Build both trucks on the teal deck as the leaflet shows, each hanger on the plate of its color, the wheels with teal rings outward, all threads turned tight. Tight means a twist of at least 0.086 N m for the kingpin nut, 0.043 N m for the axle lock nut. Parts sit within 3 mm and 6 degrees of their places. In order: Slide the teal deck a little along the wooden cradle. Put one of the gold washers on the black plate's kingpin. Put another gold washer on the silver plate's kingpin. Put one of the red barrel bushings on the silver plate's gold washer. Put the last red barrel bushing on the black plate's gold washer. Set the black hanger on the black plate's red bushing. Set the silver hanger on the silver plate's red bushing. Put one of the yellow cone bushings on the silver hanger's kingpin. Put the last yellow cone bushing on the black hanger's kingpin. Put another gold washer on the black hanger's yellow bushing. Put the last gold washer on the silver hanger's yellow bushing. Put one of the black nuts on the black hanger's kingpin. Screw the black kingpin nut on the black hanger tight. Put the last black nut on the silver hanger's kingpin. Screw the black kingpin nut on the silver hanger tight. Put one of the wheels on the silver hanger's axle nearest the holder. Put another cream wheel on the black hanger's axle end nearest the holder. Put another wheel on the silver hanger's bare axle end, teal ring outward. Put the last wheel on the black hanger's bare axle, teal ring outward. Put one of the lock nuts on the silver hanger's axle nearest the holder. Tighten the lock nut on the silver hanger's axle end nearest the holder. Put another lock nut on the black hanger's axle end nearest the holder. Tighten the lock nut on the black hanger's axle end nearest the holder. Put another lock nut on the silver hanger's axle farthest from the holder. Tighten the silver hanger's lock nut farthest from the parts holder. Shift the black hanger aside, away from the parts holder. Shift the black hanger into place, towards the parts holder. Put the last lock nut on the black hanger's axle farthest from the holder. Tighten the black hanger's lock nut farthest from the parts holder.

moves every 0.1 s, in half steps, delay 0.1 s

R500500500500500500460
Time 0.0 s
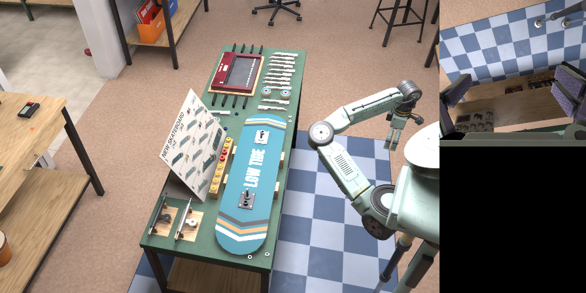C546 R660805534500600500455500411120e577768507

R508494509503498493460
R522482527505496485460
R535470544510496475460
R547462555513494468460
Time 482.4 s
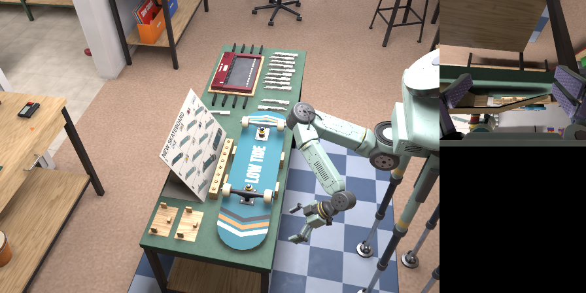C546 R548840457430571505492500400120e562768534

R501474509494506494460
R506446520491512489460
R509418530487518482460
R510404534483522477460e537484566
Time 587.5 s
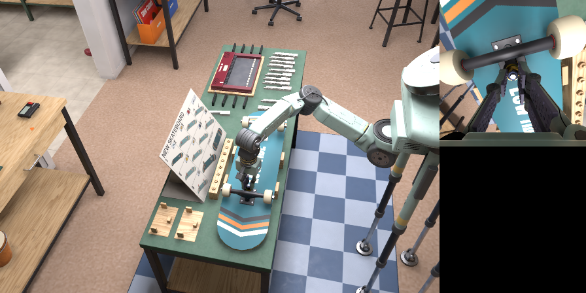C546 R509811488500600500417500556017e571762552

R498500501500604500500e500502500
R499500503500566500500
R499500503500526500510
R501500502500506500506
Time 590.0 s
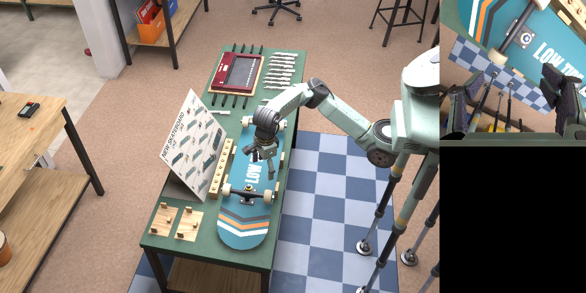C546 R523782484499600500462500593090e576752551

hold
hold
hold
hold
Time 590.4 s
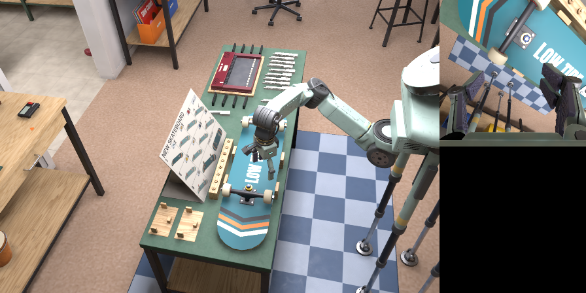C546 R523782484500600500462500593090e576752551

done
